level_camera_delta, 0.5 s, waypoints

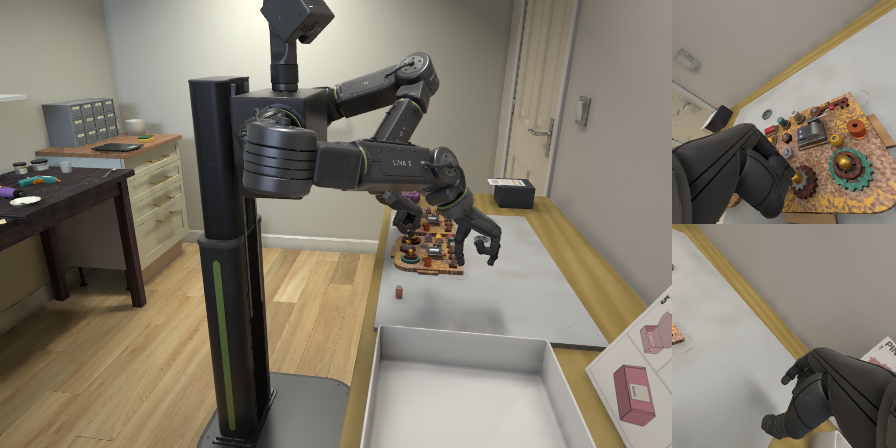R 262 365 793, 0 100 1, 100 0 2, 27, tips 13 12 105, 13 67 105, 6 36 63, -8 34 55, -18 32 50. L 183 435 1087, 1 100 0, -95 1 -32, 0, tips 18 -37 67, 14 -40 104, 5 -36 63, -8 -34 55, -18 -32 50. Base. Camera 1314, 0 35 94, 100 0 0

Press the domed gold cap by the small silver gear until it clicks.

R501500500499500500501t500500500i500500500m500500500r500500500l500500500 L498500500501500501500t500500500i500500500m500500500r500500500l500500500 B500500500
